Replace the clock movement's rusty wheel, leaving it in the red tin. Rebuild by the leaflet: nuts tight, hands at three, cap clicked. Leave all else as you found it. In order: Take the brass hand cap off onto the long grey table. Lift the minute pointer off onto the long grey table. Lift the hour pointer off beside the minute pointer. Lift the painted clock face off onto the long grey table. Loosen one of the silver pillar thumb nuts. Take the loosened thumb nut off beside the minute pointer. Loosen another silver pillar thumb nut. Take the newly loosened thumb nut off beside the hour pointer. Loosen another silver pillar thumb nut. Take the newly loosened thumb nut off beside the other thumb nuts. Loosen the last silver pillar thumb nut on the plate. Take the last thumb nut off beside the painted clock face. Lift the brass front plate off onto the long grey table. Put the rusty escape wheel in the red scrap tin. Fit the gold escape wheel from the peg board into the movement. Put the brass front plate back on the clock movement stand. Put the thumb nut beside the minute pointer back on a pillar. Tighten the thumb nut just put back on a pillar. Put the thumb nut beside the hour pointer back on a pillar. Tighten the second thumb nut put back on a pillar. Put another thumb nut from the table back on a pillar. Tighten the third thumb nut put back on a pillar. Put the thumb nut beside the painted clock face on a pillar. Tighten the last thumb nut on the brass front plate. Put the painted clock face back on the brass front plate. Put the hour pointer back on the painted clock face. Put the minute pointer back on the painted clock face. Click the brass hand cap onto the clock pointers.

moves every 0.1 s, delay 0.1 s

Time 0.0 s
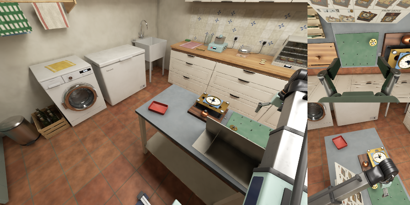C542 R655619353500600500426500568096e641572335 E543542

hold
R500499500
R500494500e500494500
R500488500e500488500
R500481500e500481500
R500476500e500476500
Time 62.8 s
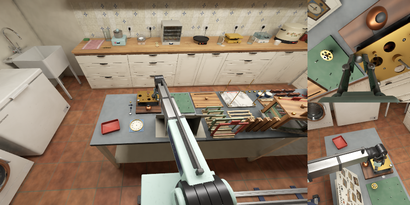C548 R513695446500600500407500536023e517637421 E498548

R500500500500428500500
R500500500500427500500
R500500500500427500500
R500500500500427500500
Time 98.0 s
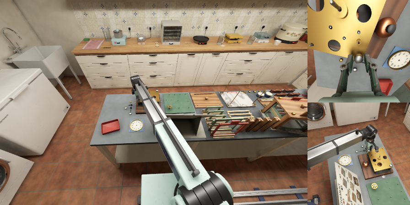C548 R466695444500600500514500401031e475636421 E498548

R500500500500573500500
R500500500500572500500
R500500500500572500500
R500500500500573500500
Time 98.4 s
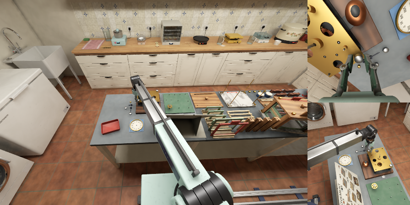C548 R466695444500600500441500420031e475636421 E498548

R500500500500573500500
R500500500500573500500
R500500500500572500500
R500500500500572500500
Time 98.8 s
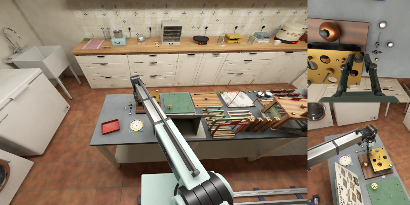C548 R465695444500600500400500496031e475636421 E498548

R500500500500573500500
R500500500500573500500
R500500500500571500500
R500500500500563500500
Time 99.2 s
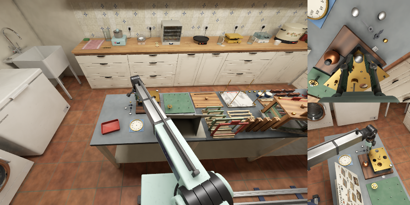C548 R465695444500600500443500582031e475636421 E498548

R500500500500553500500
R500500500500541500500
R500500500500531500469
R500500500500519500500
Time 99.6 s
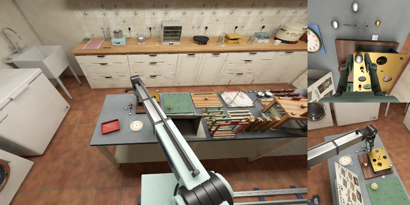C548 R465695444500600500495500600031e475636421 E498548

hold
hold
hold
hold
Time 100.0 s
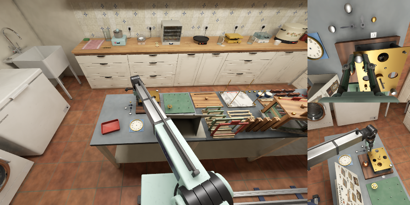C548 R465695444500600500503500600023e475636421 E498548

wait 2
R500500500500475500500
R500500500500451500500
R500500500500433500500
R500500500500429500500
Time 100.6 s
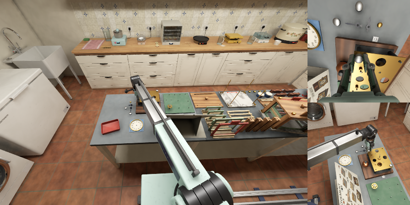C548 R465695444500600500458500591023e475636421 E498548

R500500500500428500500
R500500500500428500500
R500500500500427500500
R500500500500427500500
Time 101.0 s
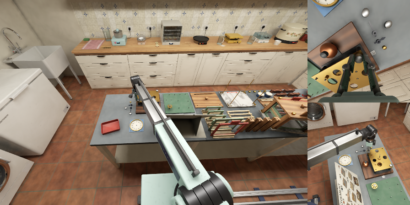C548 R465695444500600500403500524023e475636421 E498548

R500500500500427500500
R500500500500427500500
R500500500500427500500
R500500500500428500500
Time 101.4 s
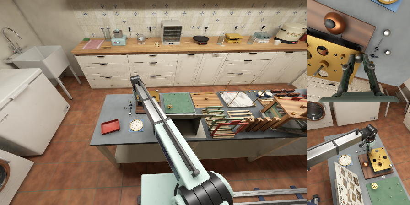C548 R466695444500600500421500439023e475636420 E498548

R500500500500428500500
R500500500500427500500
R500500500500427500500
R500500500500427500500
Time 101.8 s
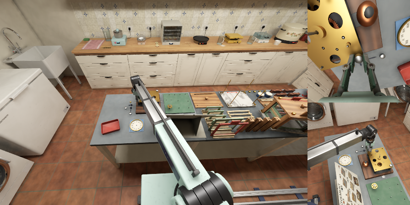C548 R466695444500600500498500400023e475636420 E498548

R500500500500427500500
R500500500500427500500
R500500500500428500500
R500500500500429500500
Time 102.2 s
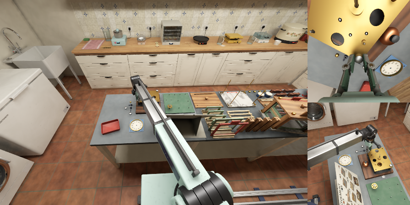C548 R466695444500600500569500427023e475636421 E498548

R500500500500437500500
R500500500500447500500
R500500500500458500500
R500500500500468500510
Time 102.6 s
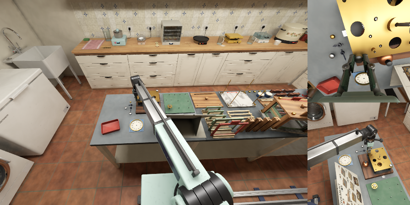C548 R466695444500600500600500493023e475636421 E498548

R500500500500481500508
hold
hold
R500500500500504500500
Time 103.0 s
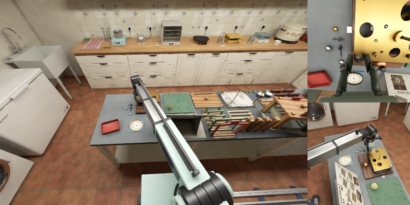C548 R466695444500600500599500516031e475636421 E498548

R500500500500525500500
R500500500500548500500
R500500500500565500500
R500500500500571500500
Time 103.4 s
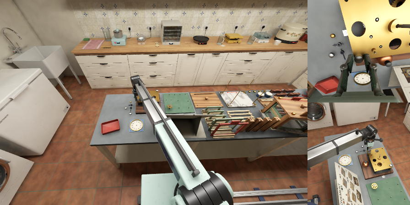C548 R466695444500600500595500469031e475636421 E498548

R500500500500572500500
R500500500500572500500
R500500500500572500500
R500500500500573500500
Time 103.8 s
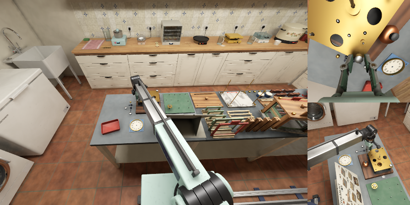C548 R466695444500600500536500407031e475636420 E498548

R500500500500573500500
R500500500500573500500
R500500500500573500500
R500500500500572500500
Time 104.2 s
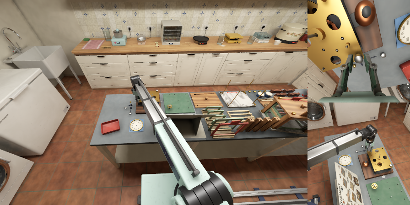C548 R466695444500600500460500409031e475636420 E498548

R500500500500572500500
R500500500500572500500
R500500500500573500500
R500500500500573500500
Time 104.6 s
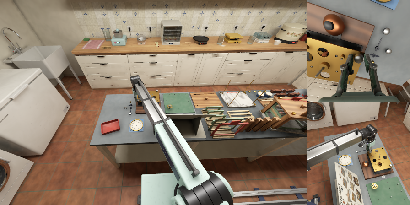C548 R466695444500600500403500474031e475636420 E498548

R500500500500573501500
R500500500500573501500
R500500500500572500500
R500500500500571500500
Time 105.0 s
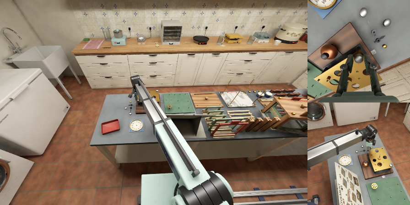C548 R466695444500600500419500559031e475636420 E498548

R500500500500563500500
R500500500500553500500
R500500500500541500500
R500500500500531500469
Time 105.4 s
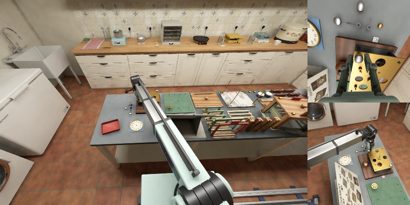C548 R465695444500600500486500599031e475636421 E498548

R500500500500519500500
hold
hold
hold
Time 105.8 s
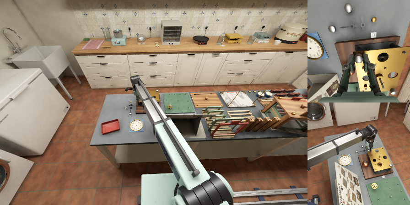C548 R466695444500600500503500600023e475636421 E498548

hold
R500500500500476500500
R500500500500451500500
R500500500500433500500
R500500500500428500500
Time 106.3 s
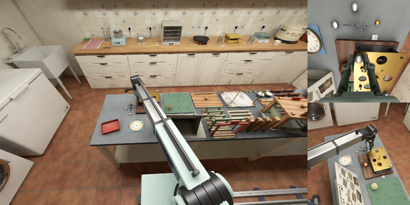C548 R466695444500600500468500595023e475636421 E498548

R500500500500428500500
R500500500500428500500
R500500500500427500500
R500500500500427500500
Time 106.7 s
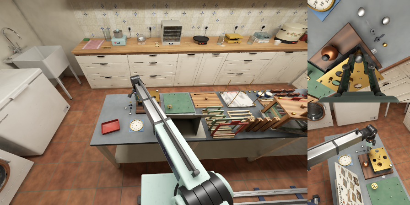C548 R466695444500600500406500535023e475636421 E498548

R500500500500427500500
R500500500500427500500
R500500500500427500500
R500500500500428500500
